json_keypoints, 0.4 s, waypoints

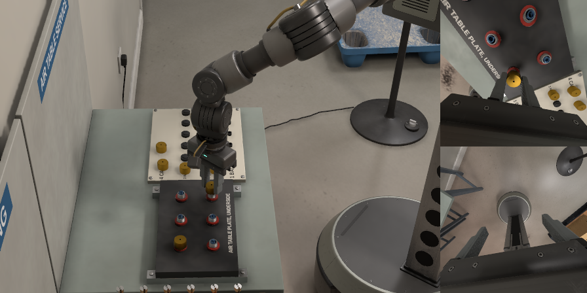R 310 -65 1236, 0 0 -100, 0 -100 0, 110. L 238 759 934, 0 0 -100, 100 -5 0, 28. Camera -546 1775 2088, 47 -62 -63, -80 -60 1
{"right": {"points": [310.1, -65.0, 1356.2, 310.2, 0.0, 1236.2, 309.9, -130.0, 1236.2]}, "left": {"points": [237.9, 759.3, 1054.0, 261.9, 758.0, 934.0, 214.3, 760.6, 933.9]}}

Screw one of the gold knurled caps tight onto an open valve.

{"right": {"points": [309.9, -65.5, 1356.2, 310.0, -0.5, 1236.3, 309.7, -130.5, 1236.2]}, "left": {"points": [237.8, 759.3, 1049.9, 257.7, 758.2, 929.9, 218.1, 760.3, 929.8]}}
